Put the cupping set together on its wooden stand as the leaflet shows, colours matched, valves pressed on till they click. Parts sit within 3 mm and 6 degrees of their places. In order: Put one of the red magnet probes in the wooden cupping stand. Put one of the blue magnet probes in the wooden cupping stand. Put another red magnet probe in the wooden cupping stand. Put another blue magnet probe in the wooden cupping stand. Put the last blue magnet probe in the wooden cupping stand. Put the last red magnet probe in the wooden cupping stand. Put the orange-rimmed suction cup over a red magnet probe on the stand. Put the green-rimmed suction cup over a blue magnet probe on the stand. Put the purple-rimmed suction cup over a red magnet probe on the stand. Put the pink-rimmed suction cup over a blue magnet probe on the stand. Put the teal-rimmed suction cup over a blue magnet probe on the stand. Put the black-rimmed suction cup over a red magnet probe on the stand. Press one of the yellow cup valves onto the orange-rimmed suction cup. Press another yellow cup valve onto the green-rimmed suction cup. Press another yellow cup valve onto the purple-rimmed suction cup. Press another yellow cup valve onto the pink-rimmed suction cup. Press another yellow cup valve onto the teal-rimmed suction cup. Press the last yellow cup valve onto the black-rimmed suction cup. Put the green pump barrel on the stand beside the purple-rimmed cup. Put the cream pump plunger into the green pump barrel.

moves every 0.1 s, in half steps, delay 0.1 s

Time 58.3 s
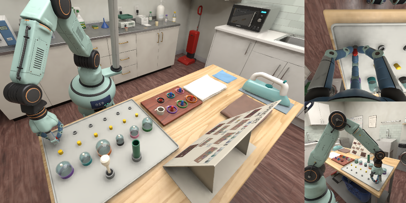C541 R401641344500600501599500512012t500486647i512507647m487508647e414521408

Rt500509494i487492491m512493492
R500498500t500515491i480488485m519489486
R500484500t500516491i480489486m520489487
R505468503m519489487
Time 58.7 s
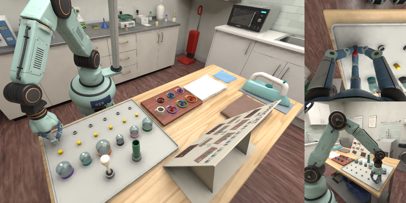C541 R401641344500600501599500512008t500487646i510505646m489506646e414521408

R522452513
R542444526
R567450541
R584464550
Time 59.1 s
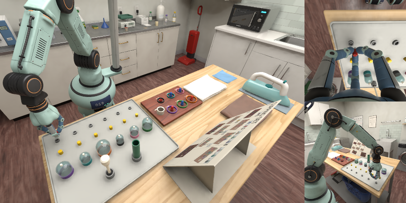C541 R406631347500600500599500512008t500488646i510505646m489506646e416516416

R593480555
R595488557
R595494557
R595498557
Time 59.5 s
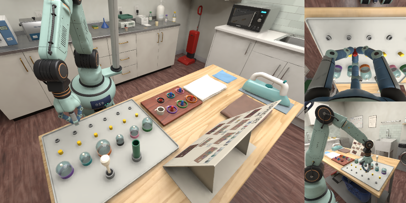C541 R425626359500600500599500512008t500488646i510505646m489506646e421511428

R597500556
R595502555
R598502558
R598500558500500500500
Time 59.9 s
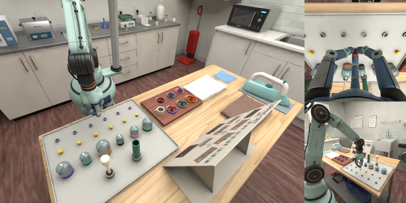C541 R446626371500600500599500512008t500488646i510505646m489506646e423509435

R597500556
R597502556
R597502556
R598500558
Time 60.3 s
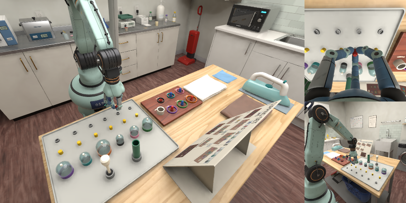C541 R467626383499600499599501512008t500488646i510505646m489506646e426509438

R598500558
R597502556
R599502556
R599502556
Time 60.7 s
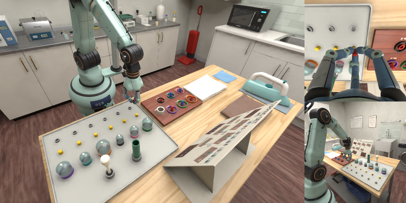C541 R488626395499600499599501512008t500488646i510505646m489506646e432511437

R600502558
R597504556
R593512553
R586520550500498500500
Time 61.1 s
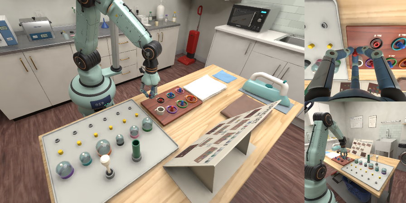C541 R509626407499600499599501512008t500488646i510505646m489506646e443515436

R564528537
R537530521
R515520508
hold
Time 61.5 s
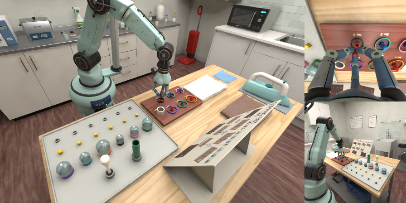C541 R523631415499600499599501513008t500488646i510505646m489506646e454520436

R500502500502500498500
hold
R500500500
R500502502
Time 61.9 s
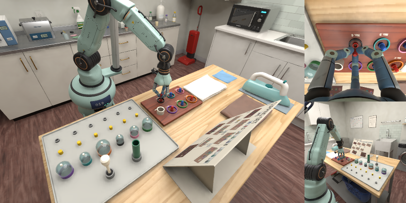C541 R523632415500600500599500513008t500488646i510505646m489506646e454520435

R498512502496500501500
R499520504492500499500
R501520504
R500516502
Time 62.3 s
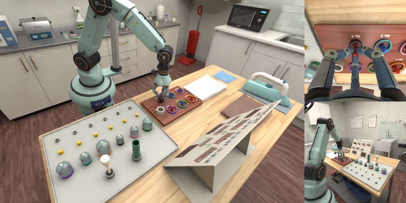C541 R523634416500600497599500513008t500488646i510505646m489506646e455521436

R500516500
R500514500
hold
hold
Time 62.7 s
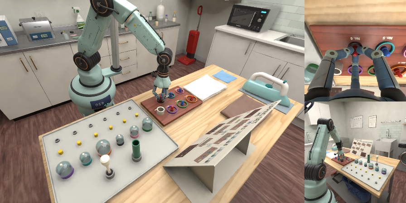C541 R523638416500600496599500513008t500488646i510505646m489506646e457522436

hold
Rt500508496i490494494m510494494
Rt500499500i499500500m501500500
Rt500498500i502501500m498501500
Rt500496500i503502500m497502500
Rt500490500i510506500m491505500
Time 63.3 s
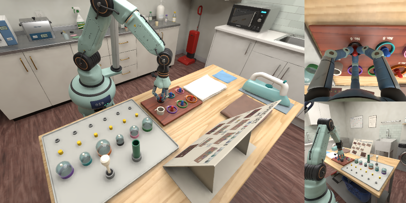C541 R523638416500600496599500513011t500486646i511506647m488507646e457522436

Rt500490500i510506500m491505500
Rt500493500i507504500m493504500
Ri503502500
R500490498
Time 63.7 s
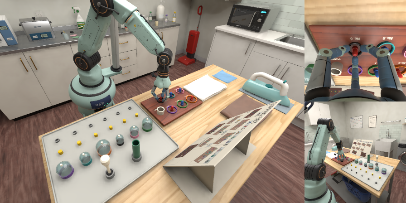C541 R523638416500600496599500513031t500476646i520511646m480512646e457522436

R498468498
R490446487t500487500i511507500m489507500
R475430469t500482500i516510500m484509500
R458432448502500502500
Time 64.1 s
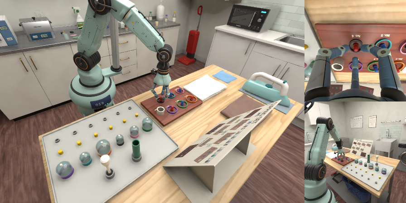C541 R522631415500600496599500513038t500473646i523513646m477513646e453519436

R445448429t500492500m492505500
R437468416
R432480411
R432490411
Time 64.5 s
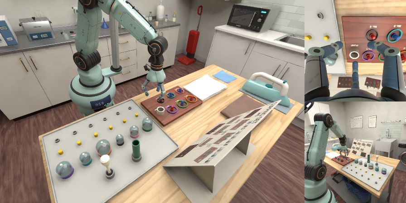C541 R511620401500600497599500513069t500457646i537522646m463521646e443515435

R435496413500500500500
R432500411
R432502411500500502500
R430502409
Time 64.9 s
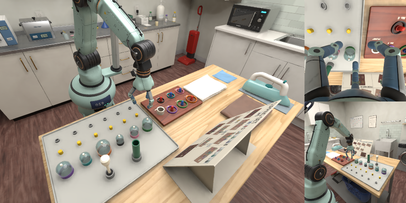C541 R496618382501600498599500513070t500457646i537522646m463522646e437514431

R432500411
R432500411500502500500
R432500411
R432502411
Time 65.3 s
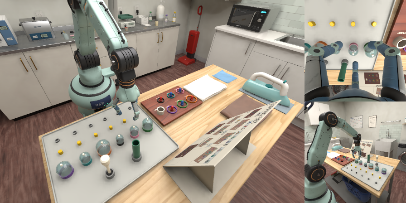C541 R481618362500600499599500513070t500457646i537522646m463522646e435516425

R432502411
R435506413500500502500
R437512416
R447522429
